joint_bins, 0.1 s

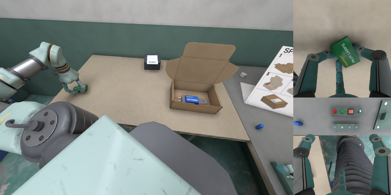R joints 110 66 -91 127 -115 121 21, 361 -308 149, 0 0 -100, -100 0 0, 142, tips 0 -82 146, 71 41 147, -71 41 147. L joints 105 118 -101 105 -135 115 3, 165 645 14, 0 0 -100, 58 81 0, 43, tips 0 41 147, 14 -19 142, -14 -19 142. Torso joints 254. Base. Head 38 52. Camera 82 47 483, 49 38 -79, 61 -79 0

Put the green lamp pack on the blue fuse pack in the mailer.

128 128 128 128 128 128 128 255 128 128 128 128 128 128 128 128 128 123 127 137 129 128 134 125 81 128 130 129 129 127 128 127 127 128 128 128 128 128 128 128
